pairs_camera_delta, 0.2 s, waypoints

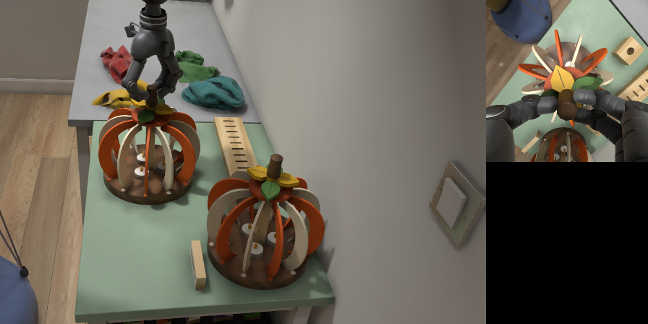R -223 -161 1209, -13 81 57, 64 -37 67, 20, tips 0 -23 159, 15 18 160, -15 19 160. Base. Camera 830, 13 -81 -57

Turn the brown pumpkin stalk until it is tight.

position x=+0 y=+1 z=+0 rotation rx=-2.5 ry=+16.1 rz=+11.3 grip=-15 thumb thumb_x=+0 thumb_y=+5 thumb_z=-2 index index_x=+0 index_y=-4 index_z=-2 middle middle_x=+0 middle_y=-5 middle_z=-2
